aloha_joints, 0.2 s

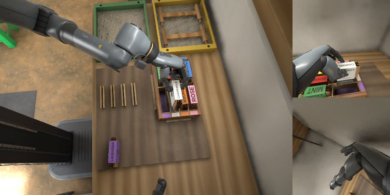R joints -18 7 -5 139 7 -39 102, 531 -241 335, 75 66 0, 64 -72 -26, 96, tips 17 -13 122, 29 106 124, 6 107 125, -18 107 121. L joints 12 28 -32 110 14 -54 67, 596 77 162, 17 -54 -82, -98 -19 -8, 11, tips 17 -27 123, 25 -66 125, 6 -44 68, -13 -42 60. Torso joints 798. Camera 471 -152 722, 3 34 -94, 99 -10 0
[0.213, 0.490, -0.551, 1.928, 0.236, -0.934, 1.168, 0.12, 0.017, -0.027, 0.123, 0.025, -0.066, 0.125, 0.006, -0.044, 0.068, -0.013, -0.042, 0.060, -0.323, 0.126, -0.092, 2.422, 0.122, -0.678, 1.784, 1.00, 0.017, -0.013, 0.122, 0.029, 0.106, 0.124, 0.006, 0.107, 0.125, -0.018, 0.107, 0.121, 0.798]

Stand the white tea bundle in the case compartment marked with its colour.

[0.209, 0.487, -0.552, 1.920, 0.226, -0.929, 1.169, 0.00, 0.018, -0.031, 0.122, 0.025, -0.062, 0.124, 0.006, -0.044, 0.068, -0.013, -0.041, 0.060, -0.324, 0.126, -0.092, 2.423, 0.124, -0.678, 1.784, 1.00, 0.017, -0.013, 0.122, 0.029, 0.106, 0.124, 0.006, 0.107, 0.125, -0.018, 0.107, 0.121, 0.798]
